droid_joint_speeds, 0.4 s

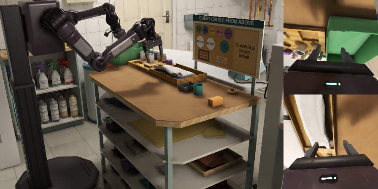R joints 36 -3 3 86 -11 -109 -82, 627 -210 123, 21 0 -98, -98 0 -21, 84. L joints 76 39 -66 85 -84 -29 128, 627 201 134, 41 0 -91, 0 100 0, 69. Torso joints 749. Base. Camera -272 -1709 528, 44 83 -34, 87 -48 -4

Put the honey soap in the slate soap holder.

[0.00, 0.00, 0.02, 0.00, 0.00, 0.00, -0.02, 0.24, 0.01, -0.02, 0.00, 0.00, -0.01, -0.01, 0.02, 0.38, 0.000, -0.001, -0.044, 0.001]
